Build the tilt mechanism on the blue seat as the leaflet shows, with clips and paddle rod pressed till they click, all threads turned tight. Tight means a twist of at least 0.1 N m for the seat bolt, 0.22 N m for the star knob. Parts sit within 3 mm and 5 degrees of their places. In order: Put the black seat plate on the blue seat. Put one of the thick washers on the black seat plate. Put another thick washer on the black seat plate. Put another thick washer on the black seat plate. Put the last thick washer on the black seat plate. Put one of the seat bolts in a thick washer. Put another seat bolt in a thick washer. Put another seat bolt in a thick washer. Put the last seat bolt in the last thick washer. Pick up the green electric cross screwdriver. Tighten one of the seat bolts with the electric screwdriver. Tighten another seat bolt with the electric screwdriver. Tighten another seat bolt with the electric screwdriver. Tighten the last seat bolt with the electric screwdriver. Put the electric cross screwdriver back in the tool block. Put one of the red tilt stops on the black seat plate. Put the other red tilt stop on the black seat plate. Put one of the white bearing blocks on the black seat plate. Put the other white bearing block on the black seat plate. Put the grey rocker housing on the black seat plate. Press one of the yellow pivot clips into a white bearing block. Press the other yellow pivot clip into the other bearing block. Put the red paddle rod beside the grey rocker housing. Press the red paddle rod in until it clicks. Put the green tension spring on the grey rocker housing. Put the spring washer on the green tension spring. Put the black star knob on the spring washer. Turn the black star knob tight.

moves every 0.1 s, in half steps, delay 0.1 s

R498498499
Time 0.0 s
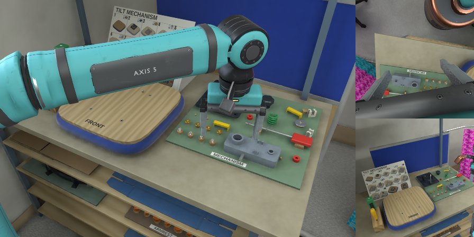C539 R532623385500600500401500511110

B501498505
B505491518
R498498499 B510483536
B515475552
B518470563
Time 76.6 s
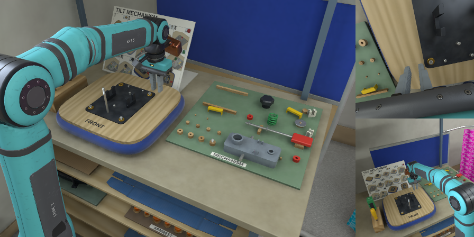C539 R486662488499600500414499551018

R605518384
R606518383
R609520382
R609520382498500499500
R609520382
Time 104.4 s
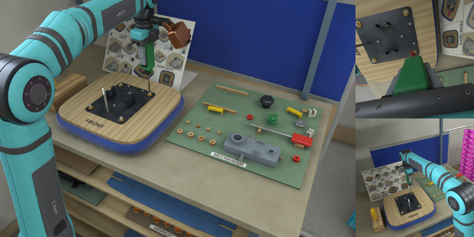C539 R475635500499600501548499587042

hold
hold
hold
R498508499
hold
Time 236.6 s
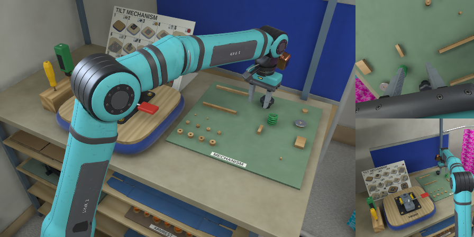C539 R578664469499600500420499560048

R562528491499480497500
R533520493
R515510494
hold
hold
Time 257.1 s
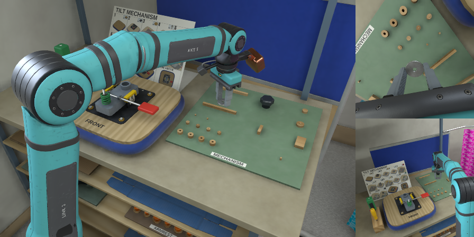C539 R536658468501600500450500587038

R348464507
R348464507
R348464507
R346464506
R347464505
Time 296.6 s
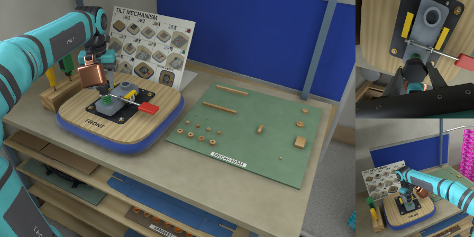C539 R438645472500600500600500504059

hold
R498500499500474500500
R499500497500430500500
R499498497500388500500
R501498498500360500500
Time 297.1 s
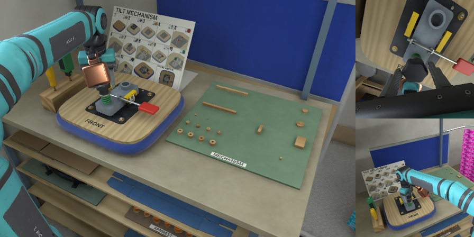C539 R438645472500600500595500531059

R501498498500350500500
R501498498500346500500
R499498497500344500500
R499498497503344499500
R499498497503342499500
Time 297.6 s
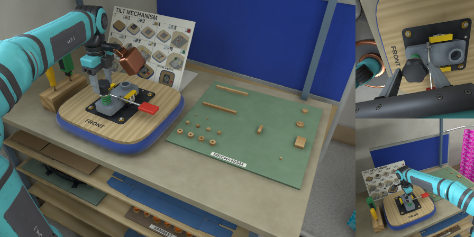C539 R438645472500600499524501597059

R499498497502344501500
R499498497500344500500
R498498499500344500500
R498498499502344501500
R499496497502344501500
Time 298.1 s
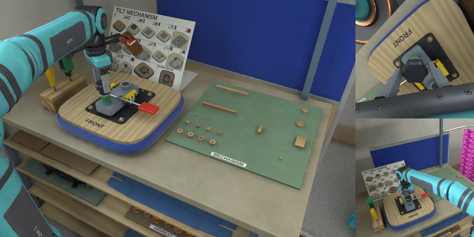C539 R438645472500600499428501569059

R499496497502344501500
R501498498502344501500
R501498498500344500500
R501498498500344500500
R499498497500344500500
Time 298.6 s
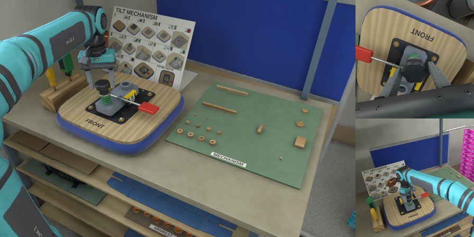C539 R438645472501600500404500472059

R499498497500344500500
R499498497500344500500
R501498498499344502500
R501498498499344502500
R501498498499344502500
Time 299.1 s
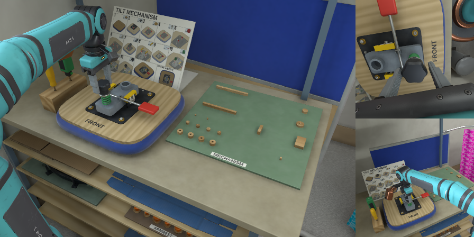C539 R438645472500600500476500403059

R498498499500344500500
R498498499500344500500
R498498499500344500500
R499498497500344500500
R499498497500368500500
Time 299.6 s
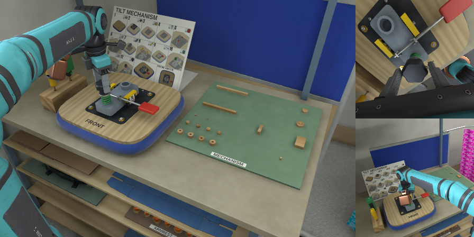C539 R438645472500600500572500431059

R499498497498412499500
hold
hold
hold
hold
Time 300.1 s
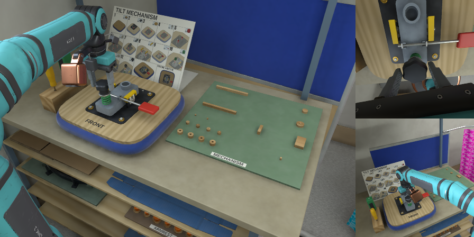C539 R438645472500600500593500463059

hold
R501498498502500501488
hold
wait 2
R499496497500526500500
R499496497500570500500
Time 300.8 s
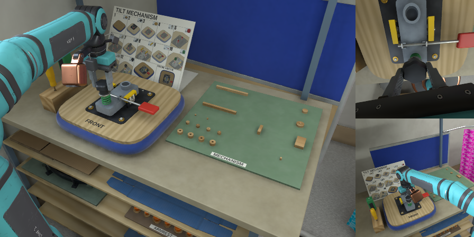C539 R438645472500600500593500463050

R499496497500612500500
R499496497500640500500
R499496497500652500500
R499496497500656500500
R499496497500656500500
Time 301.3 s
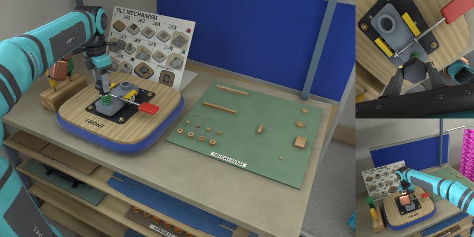C539 R438645472500600500541500409050

R499496497500656500500
R499496497500656500500
R499496497500656500500
R499496497500656500500
R499496497500656500500
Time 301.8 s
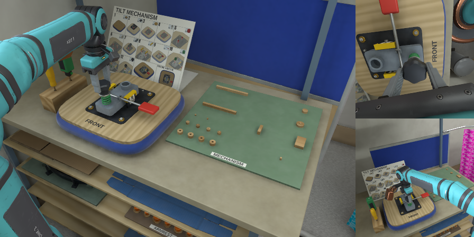C539 R438645473500600500442500419050

R499496497500656500500
R499496497500656500500
R499496497500656500500
R499496497500656500500
R499496497500656500500
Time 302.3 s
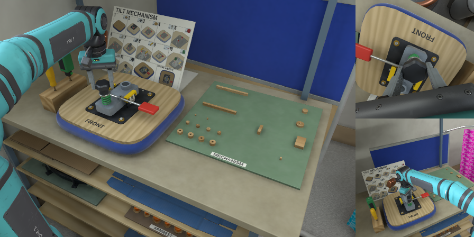C539 R438645473500600500400500510050

R499496497500658500500
R499496497500658500500
R499496497500656500500
R499496497500656500500
R499496497500656500500
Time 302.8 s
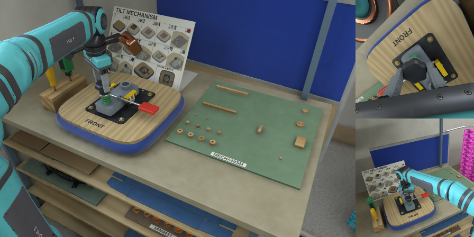C539 R438645473500600500450500587050

R499496497500656500500
R499496497500656500500
R499496497500656500500
R499496497500656500500
R499496497500656500500
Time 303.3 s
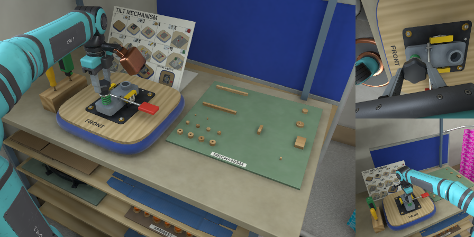C539 R438645472500600500558500581050

R499494497500656500500
R499494497500632500500
R499494497500588500500
hold
hold
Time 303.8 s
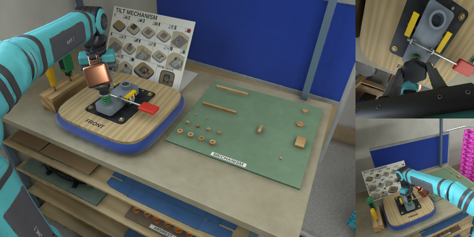C539 R438645472500600500600500508050

hold
hold
hold
R499494497500500500509
hold
hold
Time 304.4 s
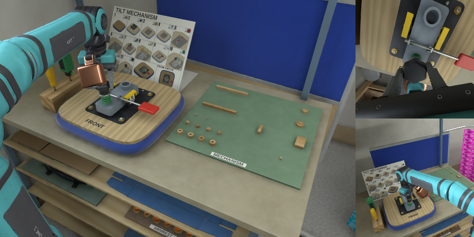C539 R438645472500600500600500504059

hold
R498500499500476500500
R499500497500432500500
R499498497500388500500
R501498498500360500500
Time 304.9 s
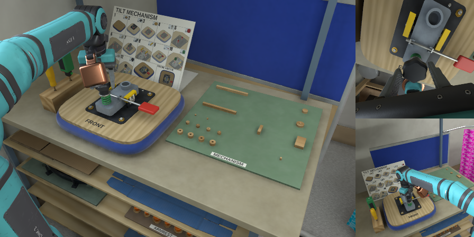C539 R438645472500600500598500522059

R501498498500350500500
R501498498500346500500
R499498497502346501500
R499498497502344501500
R499498497502344501500
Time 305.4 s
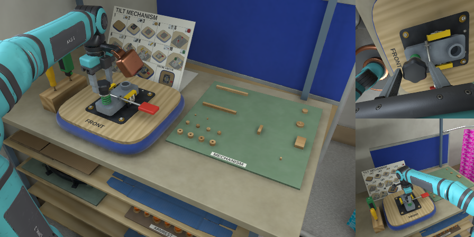C539 R438645472500600499535501594059

R499498497503344499500
R498498499503346499500
R499498497503346499500
R499498497500346500500
R499498497500346500500
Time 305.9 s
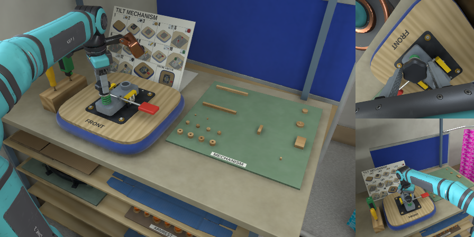C539 R438645472500600500437500577059

R499498497500346500500
R501496498502346501500
R501496498502344501500
R501498498500344500500
R498498499500344500500
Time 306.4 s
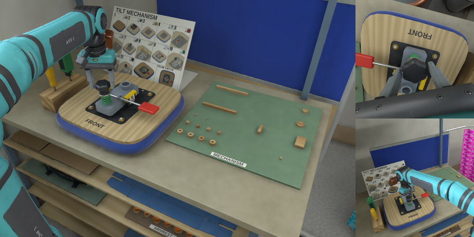C539 R438645472500600500401500485059

R498498499500346500500
R499498497499346502500
R501498498499346502500
R501498498500346500500
R501498498500346500500
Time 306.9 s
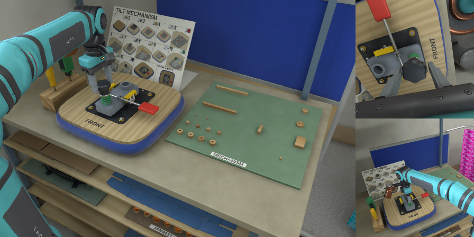C539 R438645472500600500463500407059

R499498497500344500500
R499498497500344500500
R498498499500370500500
R498498499498414499500
hold
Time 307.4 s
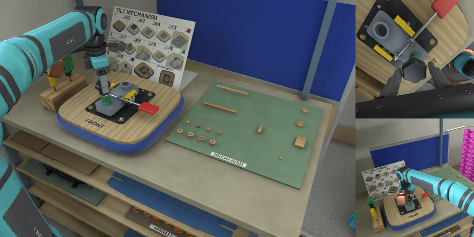C539 R438645472500600501557501418059

hold
R499498497500496500500
hold
hold
hold
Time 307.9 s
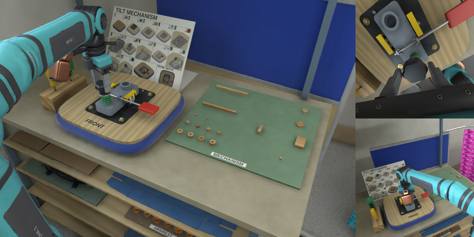C539 R438645472500600500566500425059

R501498498500500500489
hold
hold
hold
R501498498500524500496
R501498498500568500500
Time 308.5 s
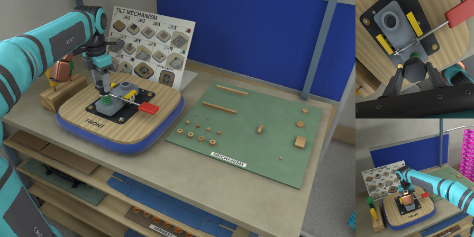C539 R438645472500600500565500424051

R501498498500610500500
R501498498500636500500
R501496498500646500500
R501496498500650500500
R501496498500652500500
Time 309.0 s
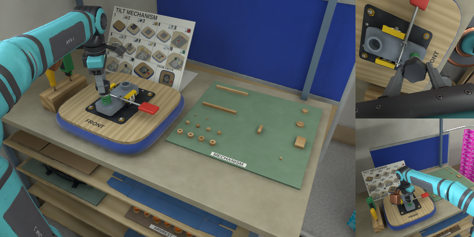C539 R438645473500600500488500401051

R499496497500652500500
R500496496500652500500
R500496496500652500500
R500496496500652500500
R500496496500652500500
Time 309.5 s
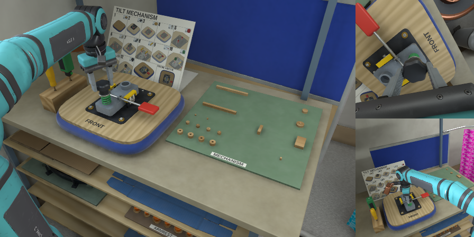C539 R438645473500600500410500457051

R500496496500652500500
R500496496500654500500
R500496496500654500500
R500496496500654500500
R499496497500652500500
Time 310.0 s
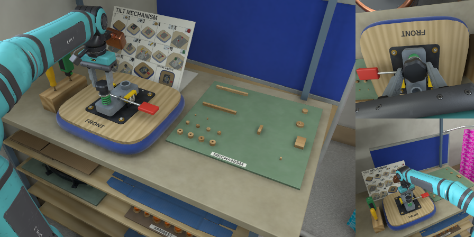C539 R438645473500600500416500554051

R497496496500652500500
R497496496500652500500
R497496496500652500500
R497496496500652500500
R497496496500652500500
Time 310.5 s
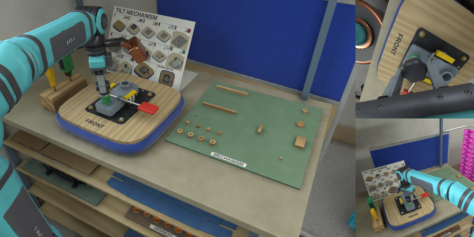C539 R438645473500600500501500600051

R499496497500646500500
R499496497500632500500
R499496497500614500500
R498496499500594500500
R498496499500580500500
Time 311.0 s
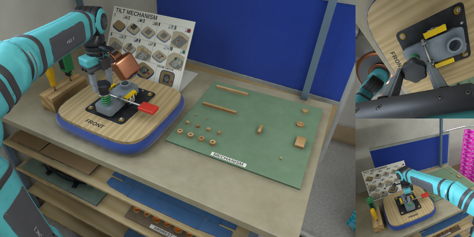C539 R438645472500600500570500571052

R499496497500564500496
R499496497500548500495
hold
hold
hold
